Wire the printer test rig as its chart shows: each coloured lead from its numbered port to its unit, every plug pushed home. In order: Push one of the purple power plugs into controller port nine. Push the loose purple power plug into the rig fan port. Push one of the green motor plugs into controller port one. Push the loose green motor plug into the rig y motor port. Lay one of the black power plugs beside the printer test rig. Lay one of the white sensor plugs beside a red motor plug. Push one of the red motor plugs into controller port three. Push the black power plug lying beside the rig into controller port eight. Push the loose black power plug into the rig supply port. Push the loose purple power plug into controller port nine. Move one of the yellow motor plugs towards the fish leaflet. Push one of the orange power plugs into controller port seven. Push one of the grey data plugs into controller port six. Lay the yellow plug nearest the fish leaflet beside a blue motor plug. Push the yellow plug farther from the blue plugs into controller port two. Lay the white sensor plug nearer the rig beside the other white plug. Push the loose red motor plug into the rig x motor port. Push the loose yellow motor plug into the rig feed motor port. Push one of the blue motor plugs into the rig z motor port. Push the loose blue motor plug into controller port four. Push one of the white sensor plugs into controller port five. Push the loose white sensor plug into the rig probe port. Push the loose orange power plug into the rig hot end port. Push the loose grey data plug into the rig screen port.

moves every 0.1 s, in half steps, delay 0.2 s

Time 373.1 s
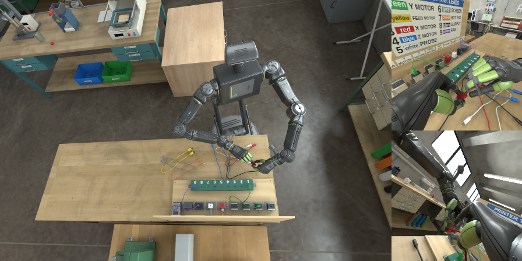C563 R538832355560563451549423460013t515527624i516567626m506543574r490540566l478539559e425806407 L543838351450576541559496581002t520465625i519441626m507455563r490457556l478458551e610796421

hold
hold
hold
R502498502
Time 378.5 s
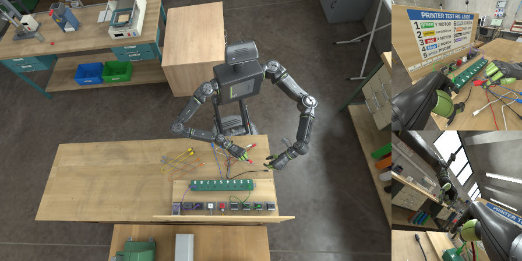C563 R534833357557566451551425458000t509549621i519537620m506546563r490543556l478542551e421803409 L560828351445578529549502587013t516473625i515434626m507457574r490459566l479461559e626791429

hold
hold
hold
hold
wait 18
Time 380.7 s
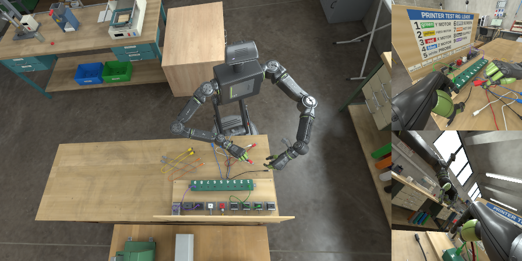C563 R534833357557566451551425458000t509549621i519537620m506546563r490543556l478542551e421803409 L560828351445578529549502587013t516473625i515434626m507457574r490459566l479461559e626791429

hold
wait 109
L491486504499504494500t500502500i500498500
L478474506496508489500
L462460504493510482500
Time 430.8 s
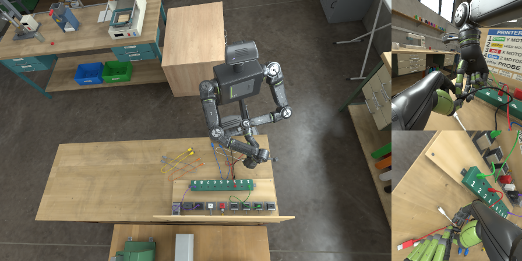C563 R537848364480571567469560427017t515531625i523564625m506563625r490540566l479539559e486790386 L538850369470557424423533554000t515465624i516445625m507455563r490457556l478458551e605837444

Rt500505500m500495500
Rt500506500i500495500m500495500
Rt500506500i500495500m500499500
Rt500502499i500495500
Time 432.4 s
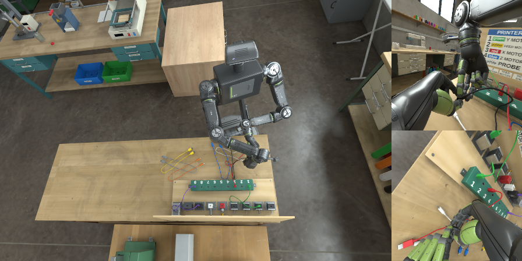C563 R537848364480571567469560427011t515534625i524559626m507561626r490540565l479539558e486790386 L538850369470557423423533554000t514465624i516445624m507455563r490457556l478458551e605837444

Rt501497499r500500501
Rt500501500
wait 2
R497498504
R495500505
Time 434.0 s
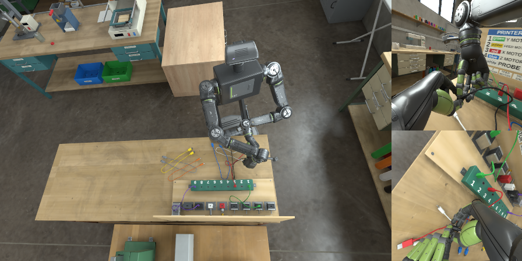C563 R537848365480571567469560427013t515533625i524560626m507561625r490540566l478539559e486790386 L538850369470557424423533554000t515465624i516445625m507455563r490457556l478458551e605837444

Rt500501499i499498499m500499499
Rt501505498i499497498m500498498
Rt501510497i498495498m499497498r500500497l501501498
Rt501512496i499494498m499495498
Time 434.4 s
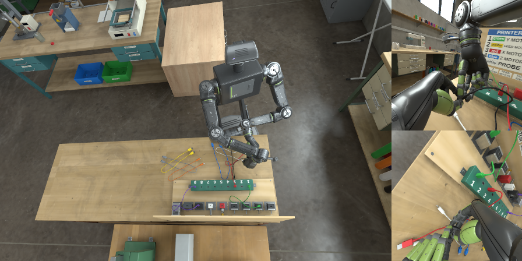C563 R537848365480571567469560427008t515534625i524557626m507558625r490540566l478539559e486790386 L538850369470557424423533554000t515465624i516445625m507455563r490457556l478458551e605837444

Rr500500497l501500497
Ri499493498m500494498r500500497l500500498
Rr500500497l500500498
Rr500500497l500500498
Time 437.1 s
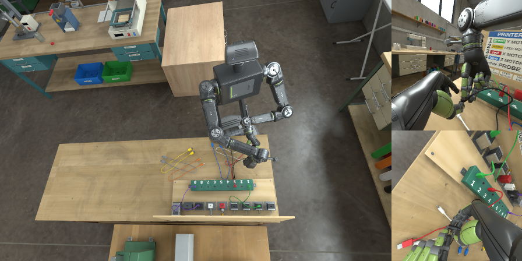C563 R537848365480571567469560427005t515536624i524556626m506558625r490543556l478542551e486790386 L540847373470557424423532554013t515473624i515434625m506457572r490459566l479460559e607837445

R448454487492488511500e469438492 L588462529506514491500e603454534
R430448483489486514500e458426493 L594468520504514491500e607444545
R418454481489484516500e449438498 L595470514504512491500e604436552
R411466477489484514500e445460501 L595472514504512489500e598428561
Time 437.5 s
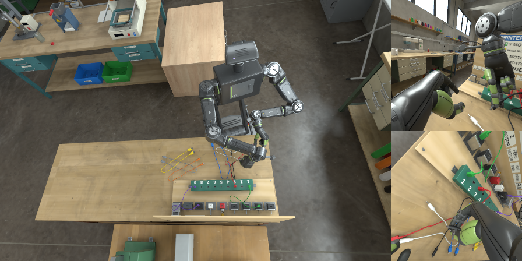C563 R528841362471573562471555422005t515536624i524556626m506558625r490543556l478542551e481782384 L556840380468562428429534561013t515473624i515434625m507457574r490460566l478461559e623831451

R405480476489484514500t501513495 L596472512504514489500e592422570
R405486476487484516500 L596472512504514489500e581418580
R404490478487486516500 L595472514504512491500e570416586
R406490478487486516500 L595470514502512490500
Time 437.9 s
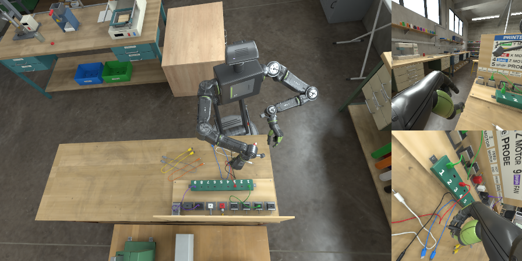C563 R505835356454574549475543413005t515536624i524556626m506558625r490543556l478542551e465771385 L579834383466567434439538570013t515473624i515434625m507457574r490460566l478461559e648811468

R404494478489486516500 L597472514502514488500
R405492476487486516500 L598472512502514488500
R405488476487486516500e441486520 L596472512502512488500
R408486473485486515500e446482522 L593472513502512490500
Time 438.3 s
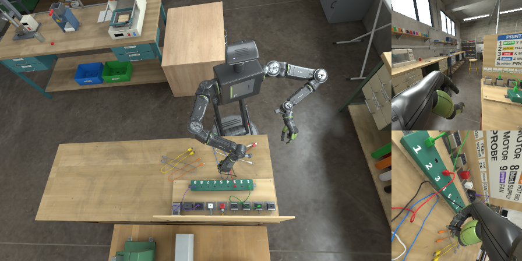C563 R485833350442572537480532407005t514536624i524556626m506558625r490543556l478542551e451769388 L600829386465571439450541576013t515473624i515434625m507457574r490460566l478461559e658794489

R417490458485486515500 L595472514502514488500
R430496443485488515500 L593474513502514488500
R446502436487488514500 L583476511500512490500
R458508436487490512500 L576478510500510492500
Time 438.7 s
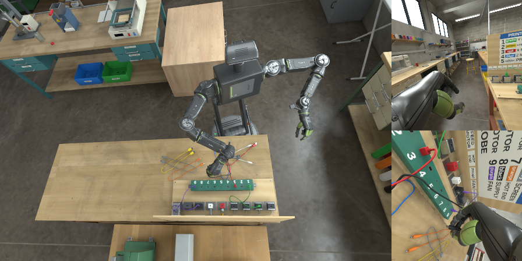C563 R468831342432569525486521403005t514536624i524556626m506558625r490543556l478542551e443767391 L618824388466575443459543581013t515473624i515434625m507457574r490460566l478461559e658785501

R469512444488492510500 L565482510500508492500
R478514461491494506500 L547484508499506494500
R485514474493494505500 L533488507499506496500
R486516479493494505500 L531488507501504496500
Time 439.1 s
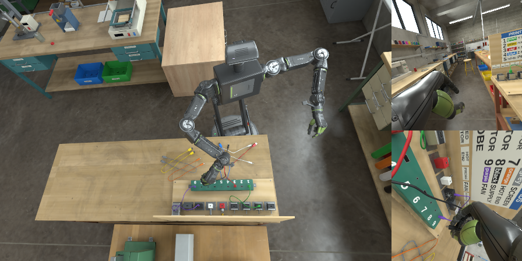C563 R460833329425565515491512401005t514536624i524556626m506558625r490543556l478542551e442769391 L634820390466577446468545583013t515473624i515434625m507457574r490460566l478461559e657780510

R488516479493496505500 L531488507501504496500
R488518479493496505500 L529490506499504496500
R490524481493494505500 L534490505499504496500
R492538488490492508500 L538488506501506494500
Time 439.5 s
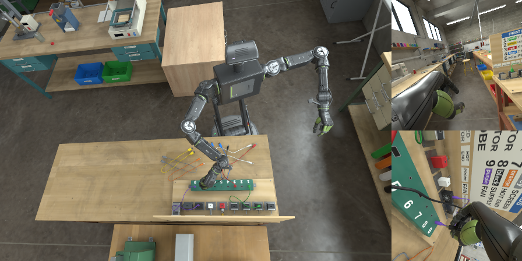C563 R457837323422562509494507400005t514536624i524556626m506558625r490543556l478542551e444773390 L642818391467578446472546584013t515473624i515434625m507457574r490460566l478461559e657778512

R495550497488492510500 L537486508499506494500
R496546501491496506500 L523490507
R498532502 L507494504
R498516502 L500496502500502500500
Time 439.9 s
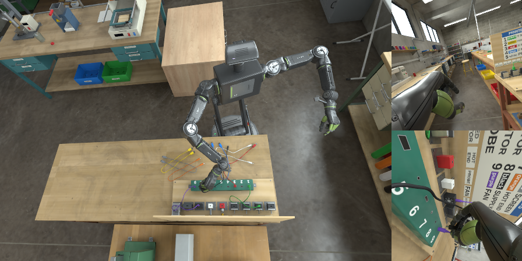C563 R456846321418558501499500400005t514536624i524556626m506558625r490543556l478542551e446777389 L650816392468579447476547585013t515473624i515434625m507457574r490460566l478461559e657778513

L498498502
R498500502
hold
hold
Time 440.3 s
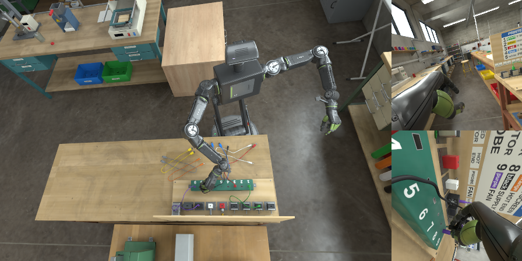C563 R456849321418558501499499400005t514536624i524556626m506558625r490543556l478542551e447780389 L650816392467579448477547585013t515473624i515434625m507457574r490460566l478461559e657778513

hold
L496498501
L494498501
hold
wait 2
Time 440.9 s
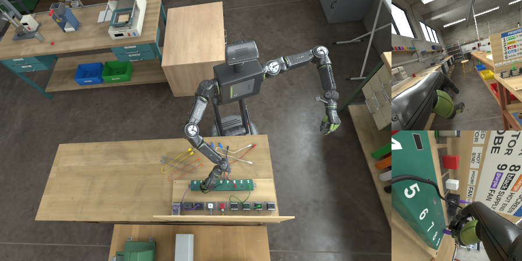C563 R456849321418558501499499400005t514536624i524556626m506558625r490543556l478542551e447780389 L649816392467579448477547585013t515473624i515434625m507457574r490460566l478461559e657778513

R496506501493500492500
R494514501489500485500
R495512503
hold
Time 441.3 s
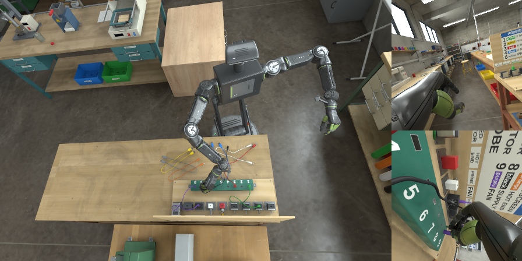C563 R456850321420560499499496400005t514536624i524556626m506558625r490543556l478542551e446780389 L649816392467579448477547585013t515473624i515434625m507457574r490460566l478461559e657778513

hold
hold
R498502502
R498506502
R498508502
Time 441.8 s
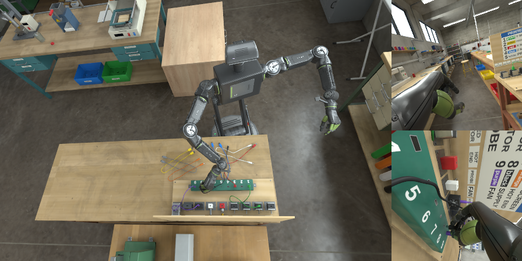C563 R456852321422563498499494400005t514536624i524556626m506558625r490543556l478542551e444781390 L649816392467579448477547585013t515473624i515434625m507457574r490460566l478461559e657778513

R500508502
R499510504
R498512508
hold
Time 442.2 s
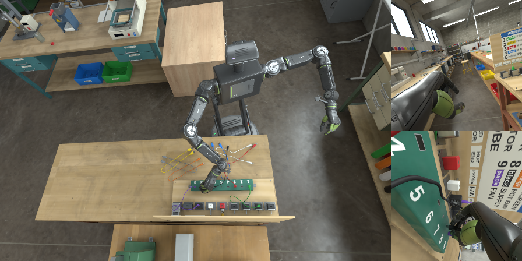C563 R456853321422563497499494400005t514536624i524556626m506558625r490543556l478542551e445782390 L649816392467579448477547585013t515473624i515434625m507457574r490460566l478461559e657778513

hold
hold
R494514507t504520493i498489496m500490496
R496522507t504523491i497488495m499489495
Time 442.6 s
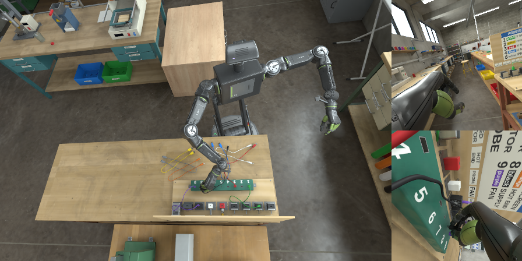C563 R456854321422562497499494400005t514537624i524556626m506558625r490543556l478542551e445783390 L650816392467579448477547585013t515473624i515434625m507457574r490460566l478461559e657778512

R496528509
R494532509
R492534509t506522491
R490538510e506510499 L494496499
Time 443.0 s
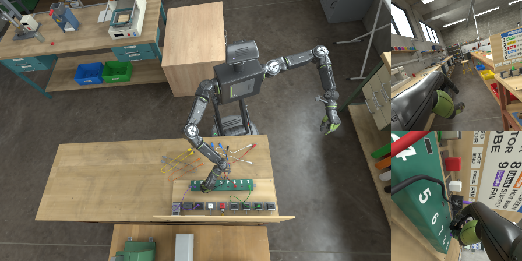C563 R457855321422562496499493400004t511538623i523556625m505558625r490543556l478542551e446784389 L650816392467578448477547585013t515473624i515434625m507457574r490460566l478461559e657778512

R490538510
R490534510
R490522508
R489510506
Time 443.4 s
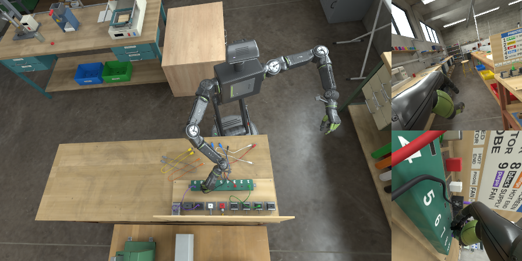C563 R457856321422562496499491400003t508538623i522554625m505559625r490543556l478542551e447784389 L650816393467578447477547585013t515473624i515434625m507457574r490460566l478461559e657778512

R489502502
R489498502
hold
hold
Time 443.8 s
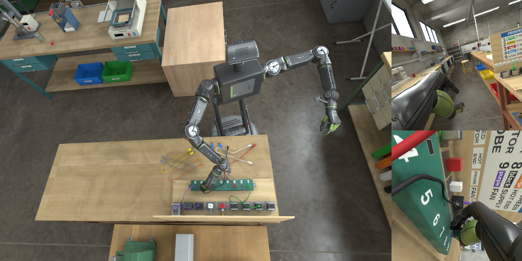C563 R456856321422563497499493400003t509538623i523554625m505559625r490543556l478542551e446783389 L649816392467579448477547585013t515473624i515434625m507457574r490460566l478461559e657778512

hold
hold
hold
Rt507514495i499494498m500492496r500499502l500499501
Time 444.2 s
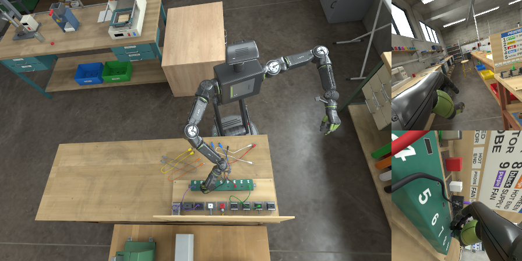C563 R456855321422563497499494400003t510538623i523555625m505559626r490543556l478542551e446783389 L650816392467579448477547585013t515473624i515434625m507457574r490460566l478461559e657778513

Rt506501499i500503499m501500498r500499504l501498505
Rt505491501i501510500m501506499r500497507l501498508
R493502503t505490502i501510501m501506500r500498507
R496500501t502490501i500509501m501506500r500499505
Rt500496501m500503501l500500502
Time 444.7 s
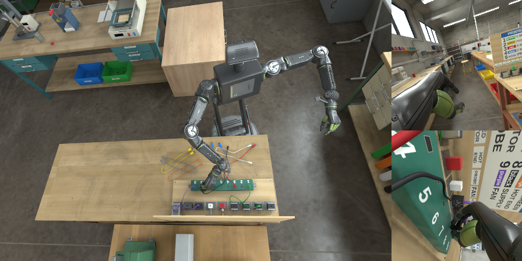C563 R455856321422563498499494400016t515532624i524562625m506564625r490540563l479539558e445783389 L649816392467579448477547585013t515473624i515434625m507457574r490460566l478461559e657778513

Rm500501501r500500502
Rt500501500r500500502
Rm500499500
hold
R498494500504500501500
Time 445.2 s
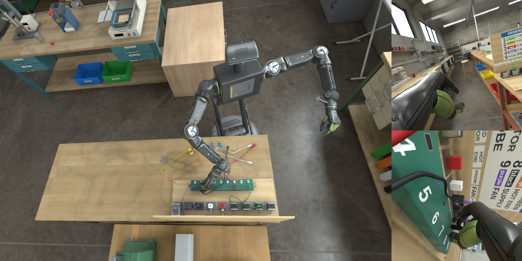C563 R456856321422563498499494400023t515528625i524567625m506566626r490540566l479539560e446783389 L649816392467579448477547585013t515473624i515434625m507457574r490460566l478461559e657778512

R498488498510500502500
R501484496513500505500i500499500r500500499
R500484498513500505500i500498500
R498484498511500504500
R498486498511500504500
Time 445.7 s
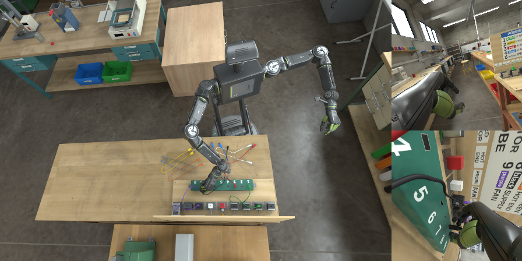C563 R456853320420561502499502400023t515528625i524567625m506565626r490540566l479539560e447782389 L649816392467579448477547585013t515473624i515434625m507457574r490460566l478461559e657778513

R498492500
Rm500500499
hold
hold
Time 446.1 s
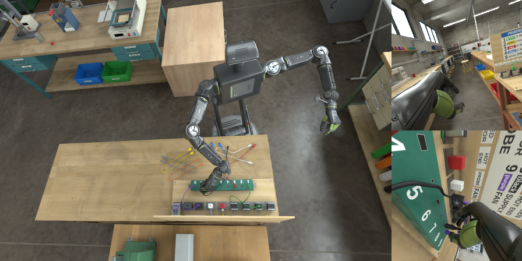C563 R456851320419558506498508400022t515528625i524565625m506565626r490540566l479539560e448781388 L649816392467579448477547585013t515473624i515434625m507457574r490460566l478461559e657778513

Rm500501500
hold
Rm500501501
hold
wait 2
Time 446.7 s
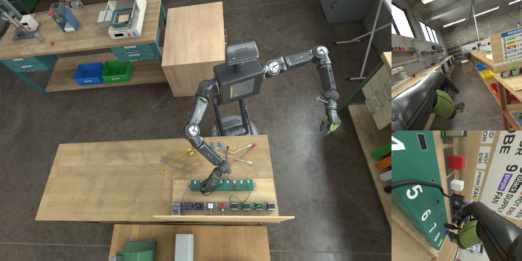C563 R456851320419558506498508400022t515528625i524565625m506565625r490540566l479539560e448781388 L649816392467579448477547585013t515473624i515434625m507457574r490460566l478461559e657778513

hold
hold
hold
hold
Rm501501500
hold
hold
hold
hold
Rm499500500
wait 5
R500496500t500505500i500495500m500495500
R502494498
Rt500505500i500495500m500495500
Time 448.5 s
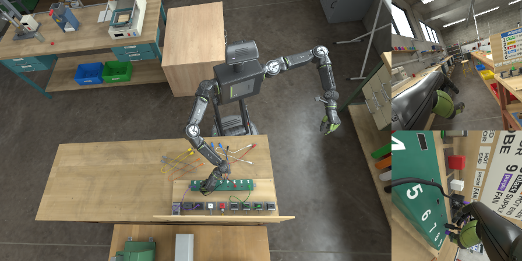C563 R456851320419558506498508400022t515528625i524565625m506565625r490540566l479539560e448781388 L649816392467579448477547585013t515473624i515434625m507457574r490460566l478461559e657778513

Rt500505500i500495500m500495500
Rt499505500i500495500m500495500
Rt499505500i500495500m500495500
Rt500500499i500494500m500495500
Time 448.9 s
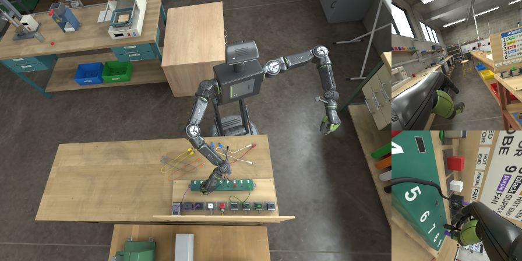C563 R456851319419558506498508400008t515535625i524558626m506558625r490540566l479539560e449781388 L649816392467579448477547585013t515473624i515434625m507457574r490460566l478461559e657778513

Rt500504499i500498499m500498499
Rt501509497i499496498m500496498r500500499l500500499
Rt501514496i498495497m500495497r500500497l500500497
Rt502515496i498494498l501500497
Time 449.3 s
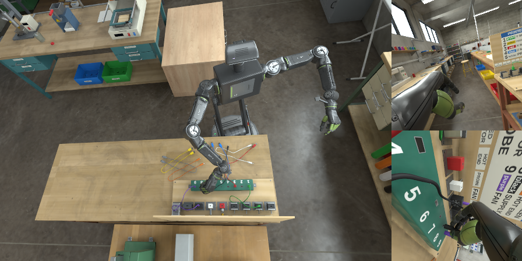C563 R456851319419558506498508400005t515535625i524555626m506554626r490540566l479539560e449781388 L649816392467579448477547585013t515473624i515434625m507457574r490460566l478461559e657778513

Ri499494498r500500497
R497500504t502516495i499493498m499493497r500500497l501501498
R496508507t503523491i498489496m499489495l500500498
R496518511r500500497l500500498
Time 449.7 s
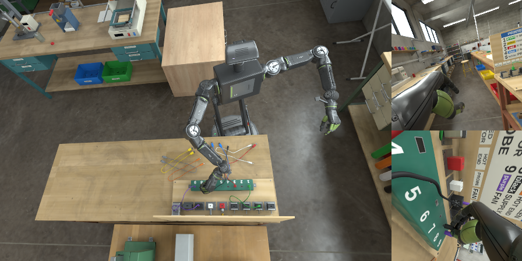C563 R456851320419558506498508400002t514538625i524555625m506555626r490540562l479540556e449781388 L649816392467579448477547585013t515473624i515434625m507457574r490460566l478461559e657778513

R496524511t504525489i497488495m499488494l500500498
R496530509r500501497l500501498
R494536509l500501498
R491534506l500501498e509508498
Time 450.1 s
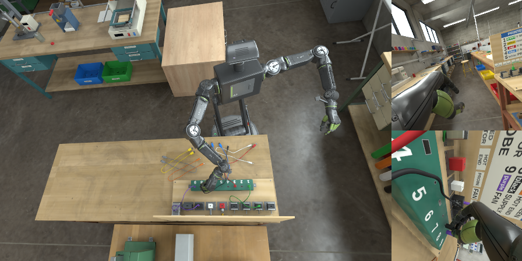C563 R457853321419558505499507400000t512538624i523553625m506554625r490540559l479540553e449782388 L650816393467578448477547585013t515473624i515434625m507457574r490460566l478461559e657778512

R492534509r500501498e506508499
R492528509
R492516507
R491502504r499502499l500501499
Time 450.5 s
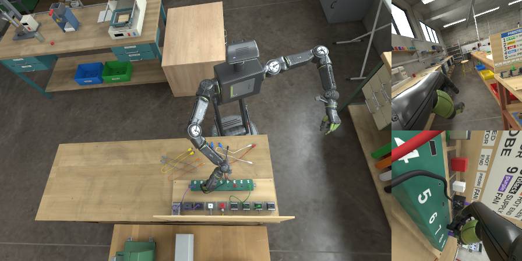C563 R457854321418558505498506400000t508538624i523552624m506554625r490541557l478541552e450783388 L650816393467578447477547585013t515473624i515434625m507457574r490460566l478461559e657778512

R492496500
R492492498
hold
R494494501500500500500
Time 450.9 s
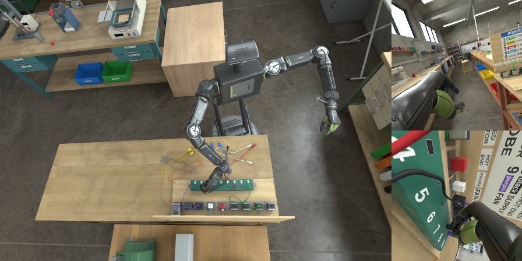C563 R457853320419558506499508400000t510538624i523552624m506554626r490543556l478542551e449782388 L649816392467579448477547585013t515473624i515434625m507457574r490460566l478461559e657778512

hold
hold
R493498503t506521491i498493497m499490494r500500501l500499501
R493500503t505507497i500503500m500500498r500500503l501498503
Rt504490500i501514501m500512499r500498507l501499505
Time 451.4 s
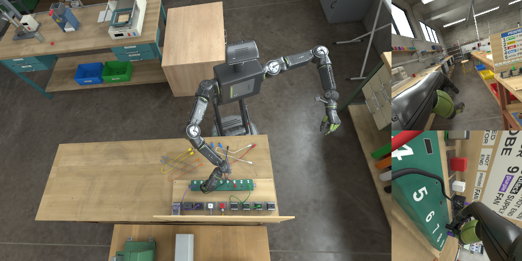C563 R457853320419559506499508400000t511539624i523552625m506555626r490543556l478542551e449781388 L649816392467579448477547585013t515473624i515434625m507457574r490460566l478461559e657777513

Rt504483501i501516501m500516500r500498508l501499505
R500496500t504481501i500518500m500516500l500499503
R508490500t501490501i500509500m500511500r500499503l500500502
R518480500t500497500i500503500m500507500r500500502l500500502
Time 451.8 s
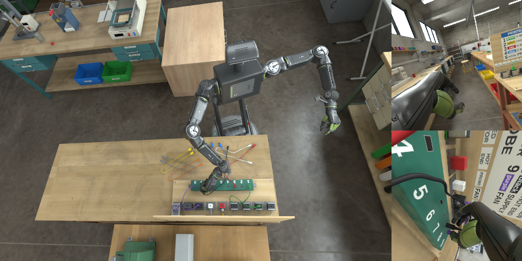C563 R456853321419558506499508400024t515528624i524566625m506568625r490541563l479540556e449782388 L649816392467579448477547585013t515473624i515434625m507457574r490460566l478461559e657777513

R522476501t500501500m500504500
R523474499m500502500r500500501
R521474498498500498500m499500500
R518472500495498487500m500499500l501499501
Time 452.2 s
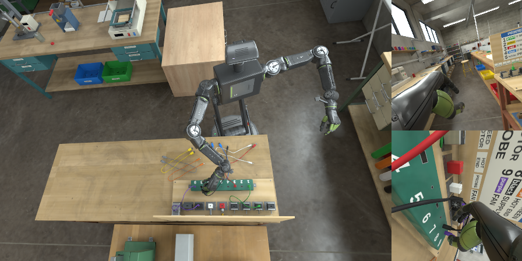C563 R461849320419558506499508400036t515522624i524572625m506576625r490541566l478540558e451780388 L649816392467579448477547585013t515473624i515434625m507457574r490460566l478461559e657777512

R514470501489496473500m500498500
R509466504487494467500e451474518
R505464503487494465500m500498500
R501464504489494465500m500498500
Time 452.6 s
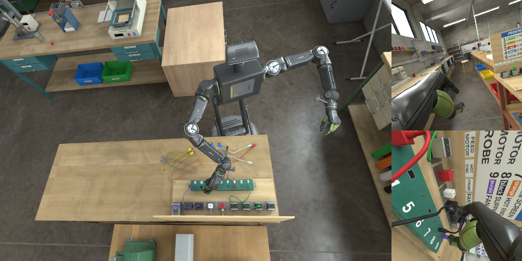C563 R465843320429571499502501400035t515522624i524571625m506574625r490540566l479539559e444775390 L649816392467579448477547585013t515473624i515434625m507457574r490460566l478461559e657778513

R497462504489492465500
R495462505489492465500
R492464507489492465500
R492466511491490465500
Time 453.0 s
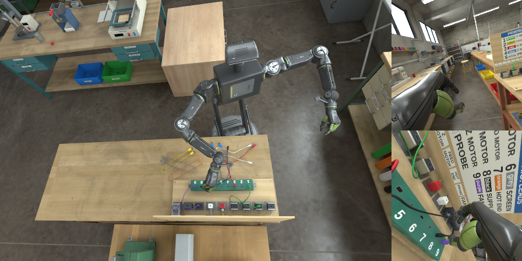C563 R466836320450586489507492401034t515522624i524571625m506572625r490540566l479539559e431773397 L649816392467579448477547585013t515473624i515434625m507457574r490460566l478461559e657778513

R492468517490488467500
R493472523490488467500
R492476529491488465500
R492478531491488465500
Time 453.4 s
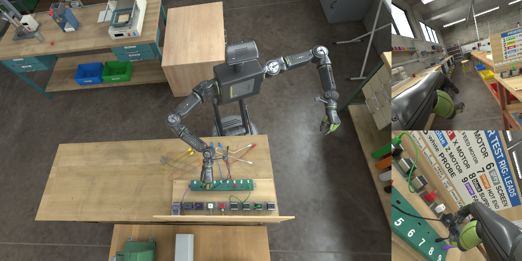C563 R466830323474594479512482402034t515522624i524571625m506572625r490540566l479539559e418773407 L649816392467579448477547585013t515473624i515434625m507457574r490460566l478461559e657778512

R492480531491486465500
R492480529493484466500
R492480529493484466500
R494480529494484468500
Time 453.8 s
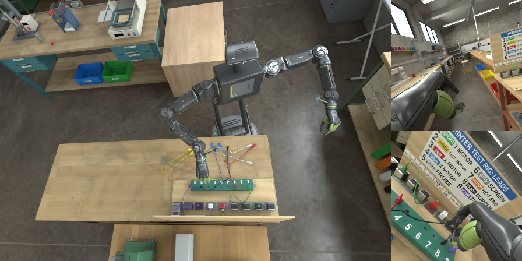C563 R465826329501596472516472405034t515522624i524571625m506572625r490540566l479539559e407776420 L649816392467579448477547585013t515473624i515434625m507457574r490460566l478461559e657778512

R494482529494484468500
R492480529494482468500
R492482529494482468500
R493482525494484470500
